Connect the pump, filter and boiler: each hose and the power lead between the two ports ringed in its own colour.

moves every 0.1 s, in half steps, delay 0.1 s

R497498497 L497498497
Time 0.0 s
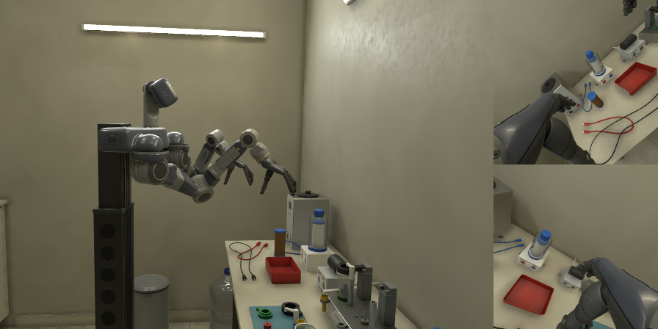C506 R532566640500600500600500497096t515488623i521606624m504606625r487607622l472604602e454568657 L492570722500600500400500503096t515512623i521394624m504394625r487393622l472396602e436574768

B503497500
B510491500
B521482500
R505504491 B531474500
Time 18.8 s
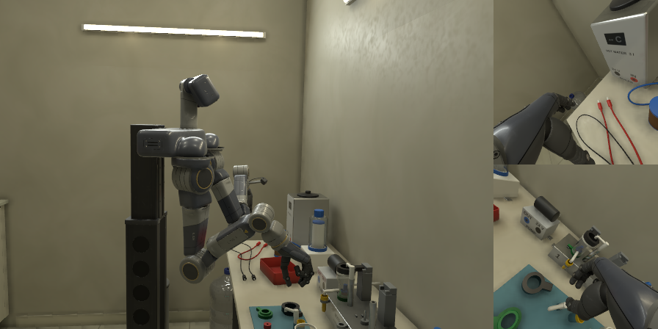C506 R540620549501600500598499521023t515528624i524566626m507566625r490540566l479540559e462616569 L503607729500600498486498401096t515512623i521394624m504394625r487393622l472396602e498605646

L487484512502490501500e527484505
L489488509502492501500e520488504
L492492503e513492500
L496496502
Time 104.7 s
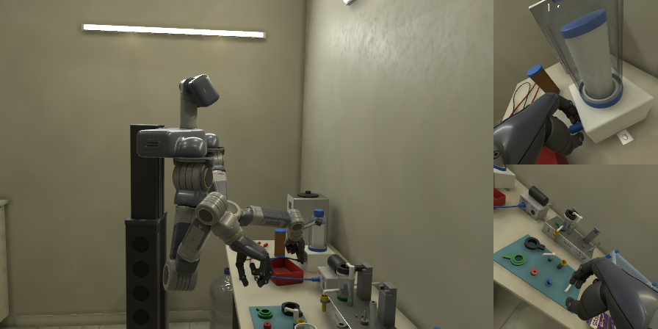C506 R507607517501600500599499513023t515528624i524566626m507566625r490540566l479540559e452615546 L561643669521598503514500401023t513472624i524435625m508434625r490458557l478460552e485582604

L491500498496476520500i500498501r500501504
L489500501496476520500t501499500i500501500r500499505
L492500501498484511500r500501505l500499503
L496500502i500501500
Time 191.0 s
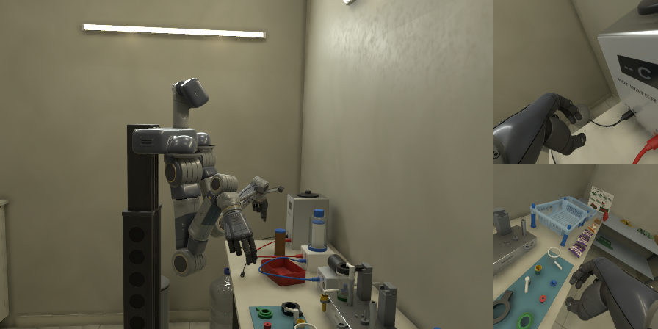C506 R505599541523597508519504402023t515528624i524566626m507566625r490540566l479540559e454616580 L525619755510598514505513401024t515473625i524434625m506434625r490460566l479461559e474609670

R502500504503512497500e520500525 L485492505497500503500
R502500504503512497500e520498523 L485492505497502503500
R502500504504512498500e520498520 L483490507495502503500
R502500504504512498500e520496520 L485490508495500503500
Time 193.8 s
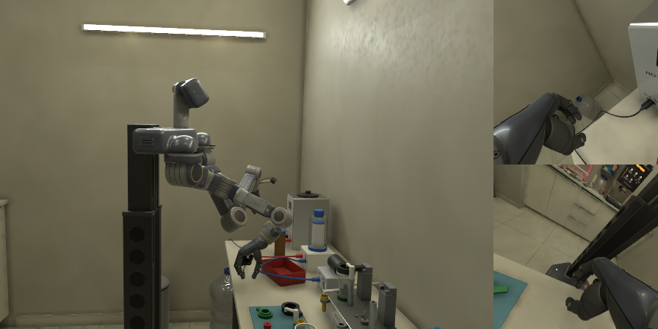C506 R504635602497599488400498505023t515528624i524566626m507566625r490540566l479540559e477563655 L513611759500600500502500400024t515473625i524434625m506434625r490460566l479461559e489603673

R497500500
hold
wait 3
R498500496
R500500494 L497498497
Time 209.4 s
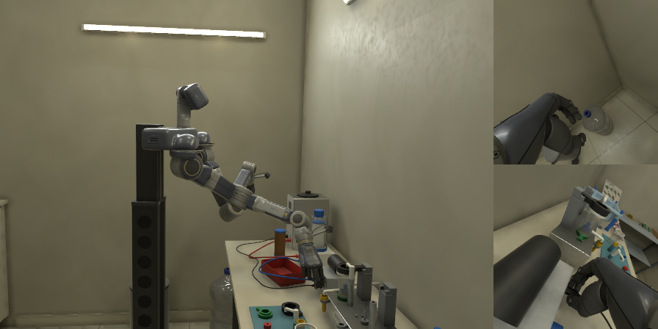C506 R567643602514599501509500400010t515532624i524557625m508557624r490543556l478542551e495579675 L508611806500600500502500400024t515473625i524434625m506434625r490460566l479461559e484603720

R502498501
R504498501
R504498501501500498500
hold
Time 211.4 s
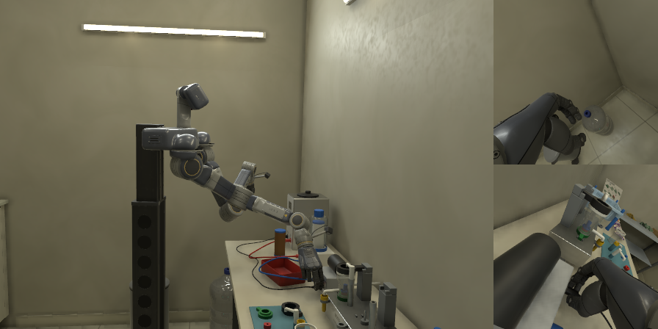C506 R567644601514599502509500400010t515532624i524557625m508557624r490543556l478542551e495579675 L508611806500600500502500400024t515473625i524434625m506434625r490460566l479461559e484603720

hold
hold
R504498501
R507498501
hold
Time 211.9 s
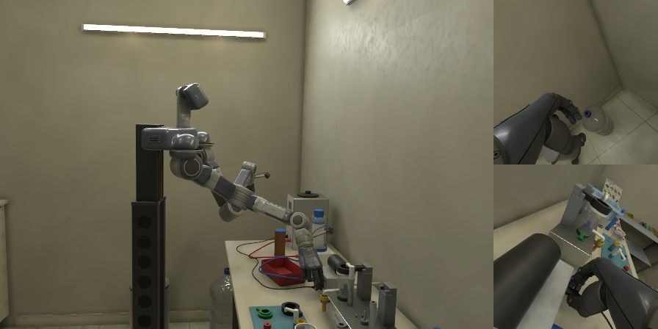C506 R567644601514599502509500400010t514532624i524556625m508557624r490543556l478542551e495579674 L508611806500600500502500400024t515473625i524434625m506434625r490460566l479461559e484603720

R506498502
hold
hold
R502498501
R497498503500498497500
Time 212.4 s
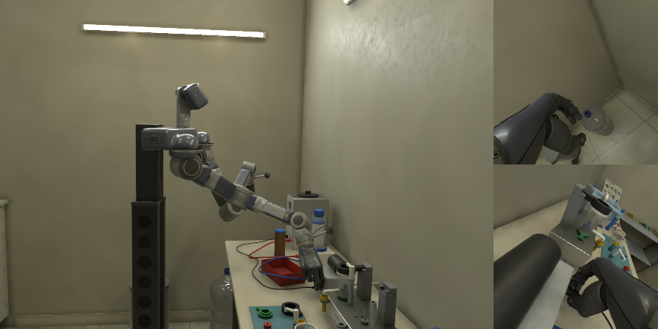C506 R567644601514599502509500400010t514532624i524556625m508558624r490543556l478542551e495579674 L508611806500600500502500400024t515473625i524434625m506434625r490460566l479461559e484603720

R493498502
R490498499
R490498499
hold
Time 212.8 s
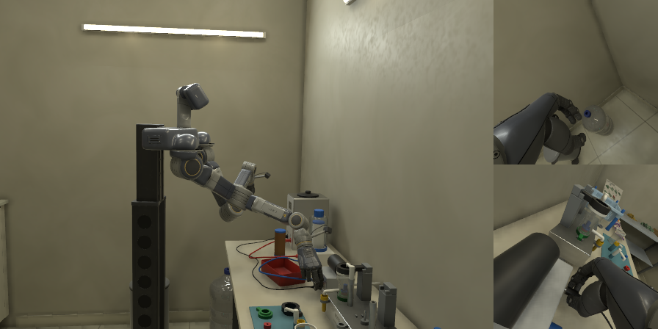C506 R566644601515599501509500400010t515532624i524556625m508557624r490543556l478542551e494579675 L508611806500600500502500400024t515473625i524434625m506434625r490460566l479461559e484603720

hold
hold
R497492503500504500500
R498484506500506500500
R500486506
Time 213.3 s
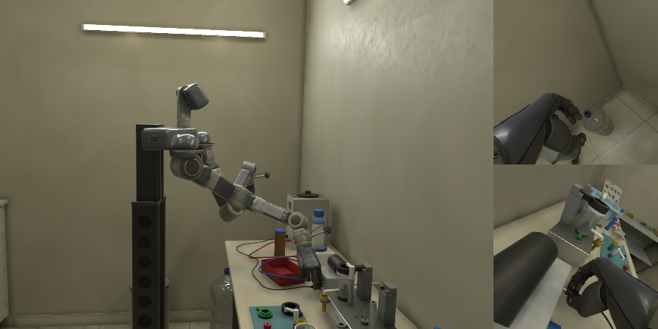C506 R566643602515599501508500400010t515532624i524556625m508557624r490543556l478542551e494579676 L508611806500600500502500400024t515473625i524434625m506434625r490460566l479461559e484603720

R503494503500502500500
R507498501
R507500498
R503500500
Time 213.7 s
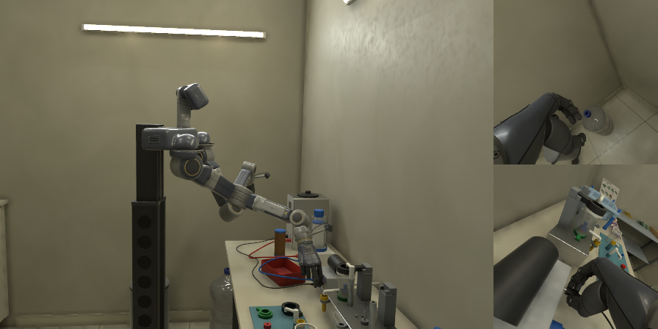C506 R567642603515599501506500400010t515532624i524556625m508557624r490543556l478542551e495579676 L508611806500600500502500400024t515473625i524434625m506434625r490460566l479461559e484603720

hold
Rt507529488i497487494
hold
Rt507533485i497485493m497485492
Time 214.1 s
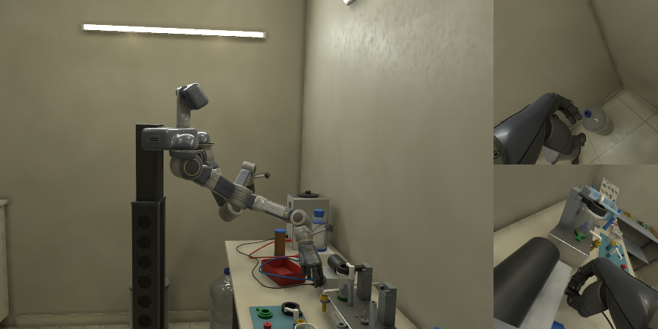C506 R567642603515599501506500400010t515532624i524556625m508558624r490543556l478542551e495579675 L508611806500600500502500400024t515473625i524434625m506434625r490460566l479461559e484603720

R503498500t508543477i496479490m497480488
R504500498t509544476
R507500498t509545475i495477489m501481489
R510500501i497476488m499480488
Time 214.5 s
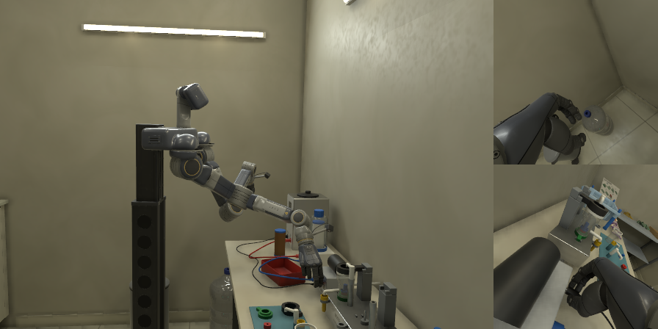C506 R567642603515599501506500400009t515533624i522557625m506557624r490543556l478542551e495579675 L508611806500600500502500400024t515473625i524434625m506434625r490460566l479461559e484603720

R511498502
R515498505i495478489m500481489
hold
hold
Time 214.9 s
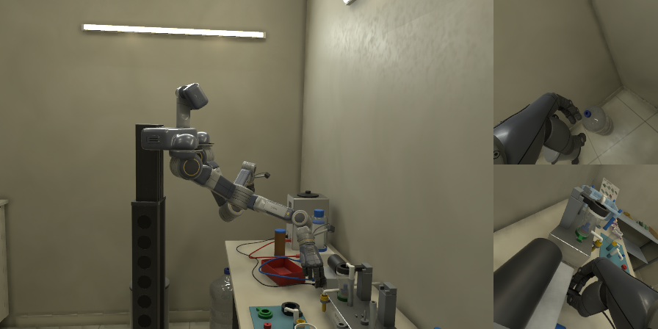C506 R568642602514599501506500400009t514533624i524556625m506557624r490543556l478542551e496579674 L508611806500600500502500400024t515473625i524434625m506434625r490460566l479461559e484603720

R513498506
R515500505
R516500506
R518502507
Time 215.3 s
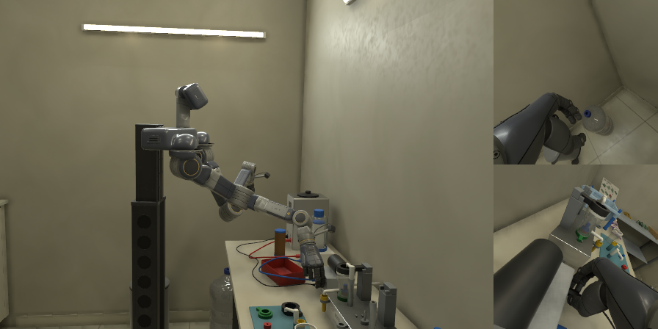C506 R568642602514599501505500400009t513533624i524556625m505557624r490543556l478542551e496579674 L508611806500600500502500400024t515473625i524434625m506434625r490460566l479461559e484603720

hold
hold
Rm500479488
hold
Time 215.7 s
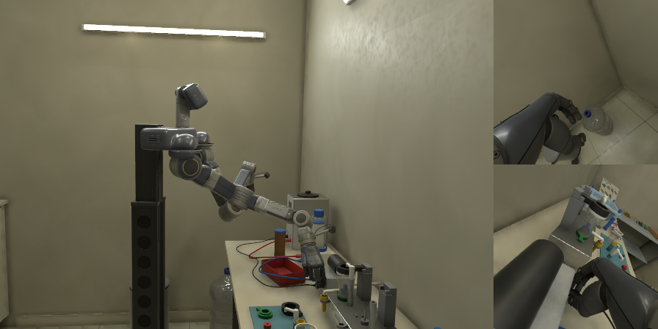C506 R569642602514599500505500400009t512533624i524555625m505558624r490543556l478542551e496579673 L507611806500600500502500400024t515473625i524434625m506434625r490460566l479461559e484603720

R513500509t509536484i496484493m500484492
R510500506t503513496i499495498m501494497
R508500507t500499500i500501500m501501500
R505502504t501498500i501502500m500502500
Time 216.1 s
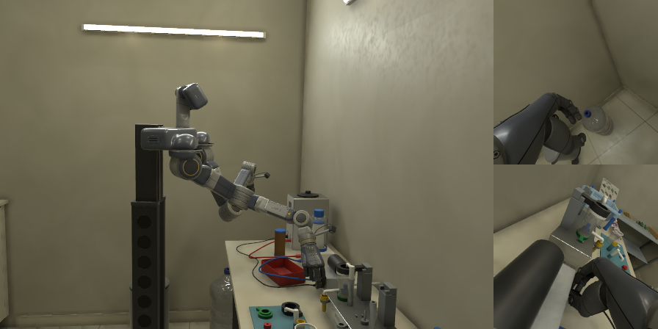C506 R569642602514599500505500400010t511532624i524556625m505559625r490543556l478542551e496579673 L508611806500600500502500400024t515473625i524434625m506434625r490460566l479461559e484603720

R500502503t502497500i500503500m500503500e500494503
R494500500t502496500i500504500m500504500
R493500499t502495500i500509500m500507500r500498504l500499502
R493502499500508503500t502497500i500509500m501504500r500499504l501498505
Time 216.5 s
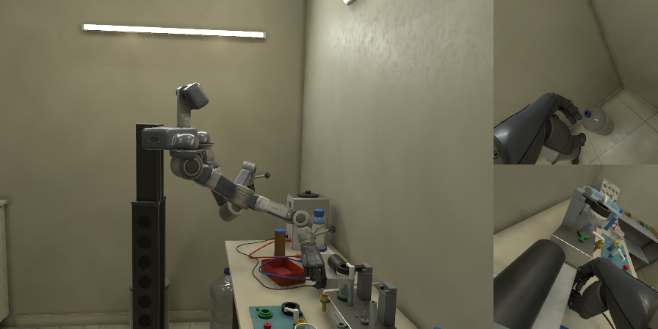C506 R569643602515599501506500400018t512528624i524560625m505562625r490543556l478542551e496578674 L508611806500600500502500400024t515473625i524434625m506434625r490460566l479461559e484603720

R493504502499518507500t502500500i500506500r500498507l500499504
R490502502499520510500i500501500
R487502502501518508500t501501500r500500504l500500502
R490500499500512506500r500500502
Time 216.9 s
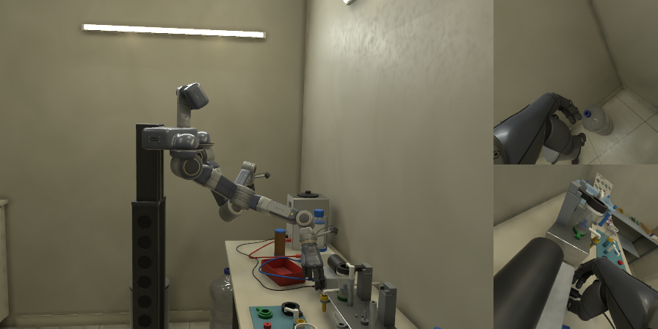C506 R567644603510600499494500400024t514527624i524566625m506566625r490541563l478540556e498578672 L508611806500600500502500400024t515473625i524434625m506434625r490460566l479461559e484603720

Rr500500502
Rr500500502l500500502
Rr500500502
Rt500504500i500498500m500497500l501499502
R499500502501500498500t500505500i500497500m500496500
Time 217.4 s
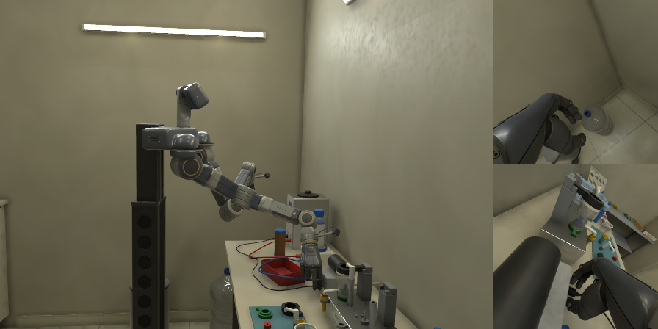C506 R566644603508600499491499400024t515527624i524566625m506566625r490541565l478540558e498578671 L508611806500600500502500400024t515473625i524434625m506434625r490460566l479461559e484603720

R499500502501498498500
Rt500505500i500497500m500496500
Rt500504500i500497500m500496500
Rt500504500i500497501m500496501
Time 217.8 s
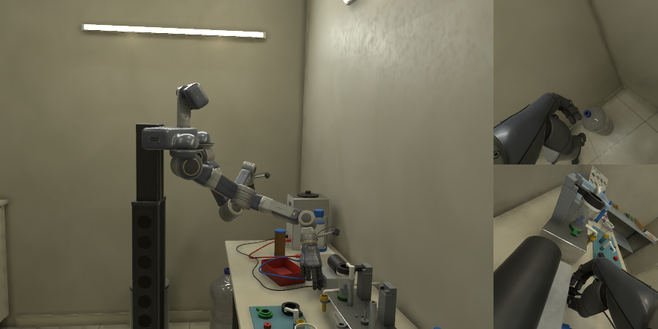C506 R567644603508600499492500400014t515533624i524562625m506561625r490541566l479539559e498578671 L508611806500600500502500400024t515473625i524434625m506434625r490460566l479461559e484603720

Rt500499500i500497501m500501500
Ri500496501m500501500
R500498500t500503499i500498499m500498499
R504496501t502522493i498490496m500489496r500500498l500500499
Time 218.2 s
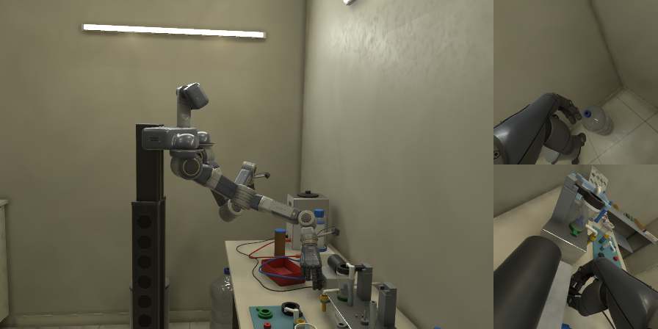C506 R567644603508600499492500400014t515532625i524560626m506561625r490541566l479539559e498578671 L508611806500600500502500400024t515473625i524434625m506434625r490460566l479461559e484603720

R509496502t505539481i496481491m499480490r500500497l500500497
R512496505t509549469i495475487m498475485l501500497
R516496506t509547470i495475487m498474485r500500497
R519496509t510545471r500500497l501501498
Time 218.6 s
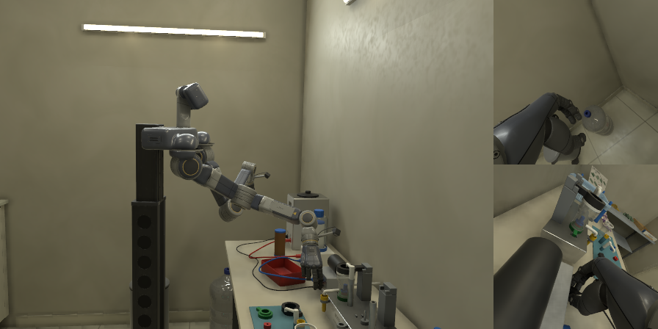C506 R567644603507600499491500400008t513537624i524559625m507560625r490541563l479539557e499578670 L508611806500600500502500400024t515473625i524434625m506434625r490460566l479461559e484603720

R522496511m498473484l501501498
R522496514501498496500r500500497l500500498
R521494515t511545471m499474485l500500498
R523494517
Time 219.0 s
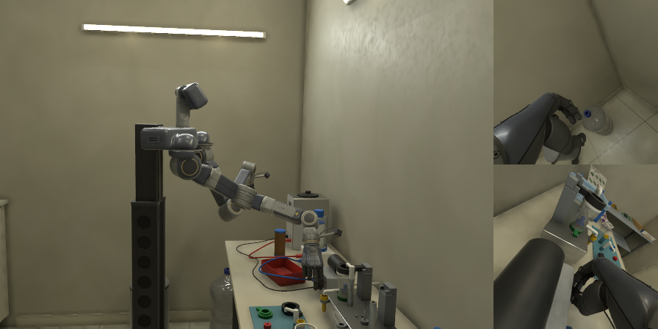C506 R568644603507600499490500401007t511538623i524559625m505561626r490540560l479540554e500578669 L507611806500600500502500400024t515473625i524434625m506434625r490460566l479461559e484603720

R521494518r500501497l500501498
hold
hold
R521492518
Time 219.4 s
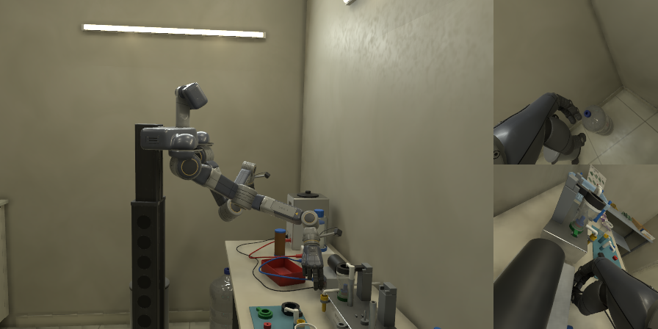C506 R568644603507600499489500401007t510539623i524560625m506562626r490541558l479541552e500578669 L508611805500600500502500400024t515473625i524434625m506434625r490460566l479461559e484603720

Rt512543472m499472484r500501499l500501499
hold
R524492521
R526490525r499501499
